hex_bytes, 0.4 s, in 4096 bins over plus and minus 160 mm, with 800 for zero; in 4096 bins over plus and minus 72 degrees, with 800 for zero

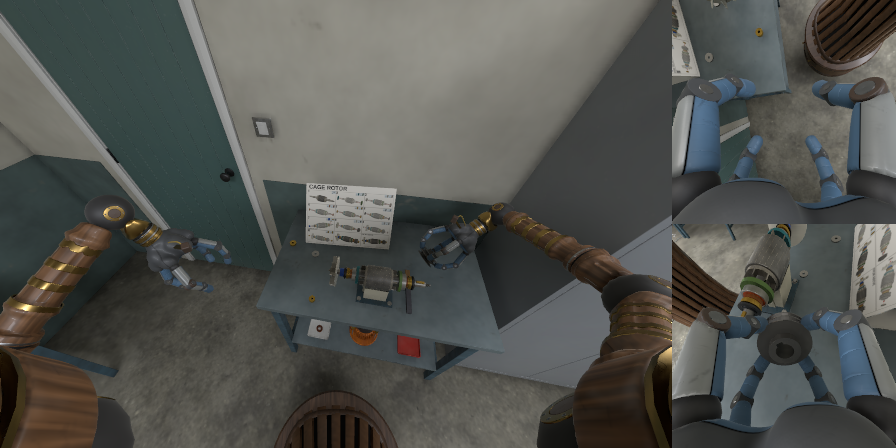R 380 734 529, -76 63 -19, 37 65 67, 70, tips 0 -44 177, 46 0 179, 0 45 178, -44 0 178. L -399 610 376, 42 91 0, 38 -18 -91, 111, tips 0 65 179, 66 0 179, 0 -65 179, -66 0 179. Base. Head 0 46. Camera 896, 0 72 69, 100 0 0

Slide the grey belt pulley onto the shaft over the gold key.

6486A980A8C793D90AB7B8008008008008008008008008008008008008048048008008008006E0800800800800800800800800800800800800800800800800800
